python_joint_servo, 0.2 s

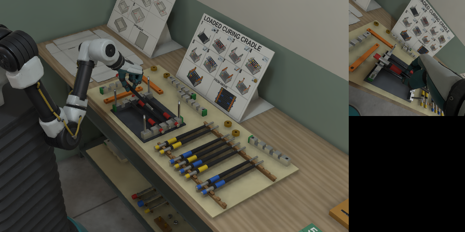R joints 8 11 132 -5 -104 24, 403 -303 157, 0 0 -100, 91 -42 0, 3, tips 16 34 124, 16 59 125, 7 45 62, -10 43 56, -22 42 51. Torso joints 348. Base. Camera -828 -1203 1138, 70 41 -59, 50 -87 0
arm.servo_j([0.132, 0.198, 2.307, -0.087, -1.819, 0.424])
arm.gripper.move(0.003)
arm.move_thumb(0.016, 0.034, 0.124)
arm.move_index(0.016, 0.059, 0.125)
arm.move_middle(0.007, 0.045, 0.062)
arm.move_ring(-0.010, 0.043, 0.056)
arm.move_little(-0.022, 0.042, 0.051)
torso.move(0.348)
base.move(0.000, 0.000, 0.000)

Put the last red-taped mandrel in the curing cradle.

arm.servo_j([0.108, 0.197, 2.295, -0.089, -1.782, 0.431])
arm.gripper.move(0.000)
arm.move_thumb(0.017, 0.046, 0.120)
arm.move_index(0.018, 0.049, 0.121)
arm.move_middle(0.006, 0.045, 0.062)
